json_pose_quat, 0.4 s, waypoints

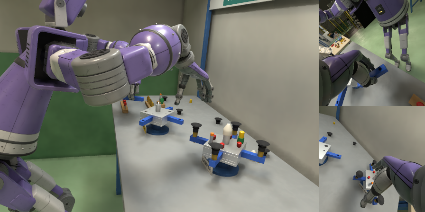R 433 -369 252, 0 0 -100, 100 0 0, 96, tips 15 -12 123, 21 106 124, 4 106 125, -13 107 122. L 464 123 125, 0 0 -100, 66 75 0, 15, tips 15 -30 124, 23 -61 125, 6 -61 125, -10 -42 56. Base. Camera -81 -939 468, 53 79 -31, 84 -54 6
{"right": {"position": [0.433, -0.369, 0.252], "rotation": [0.001, 0.707, 0.707, 0.001], "gripper": 0.096, "thumb": [0.015, -0.012, 0.123], "index": [0.021, 0.106, 0.124], "middle": [0.004, 0.106, 0.125], "ring": [-0.013, 0.107, 0.122]}, "left": {"position": [0.464, 0.123, 0.125], "rotation": [0.000, 0.352, 0.936, 0.001], "gripper": 0.015, "thumb": [0.015, -0.030, 0.124], "index": [0.023, -0.061, 0.125], "middle": [0.006, -0.061, 0.125], "ring": [-0.010, -0.042, 0.056]}, "base": [0.000, 0.000, 0.000]}

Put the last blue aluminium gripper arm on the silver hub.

{"right": {"position": [0.433, -0.369, 0.251], "rotation": [0.000, 0.707, 0.707, 0.001]}, "left": {"position": [0.451, 0.072, 0.096], "rotation": [-0.002, 0.522, 0.853, 0.000], "gripper": 0.000, "thumb": [0.016, -0.045, 0.119], "index": [0.023, -0.053, 0.122], "middle": [0.005, -0.053, 0.122], "ring": [-0.010, -0.041, 0.056]}}
